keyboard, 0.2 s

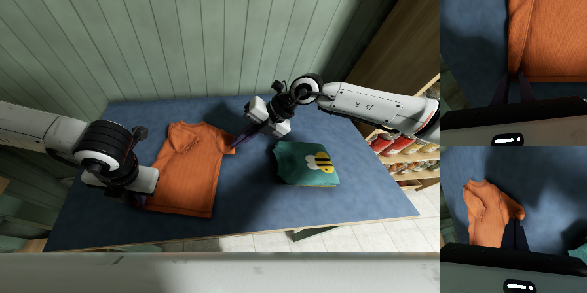R 51 450 337, -55 83 4, 82 55 -17, 2. L -229 459 152, -22 98 1, 97 22 -8, 22. Base. Head 0 54. Camera 481, 0 81 58, 100 0 0

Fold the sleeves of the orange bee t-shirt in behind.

R> x2 L> d4 j2 x3
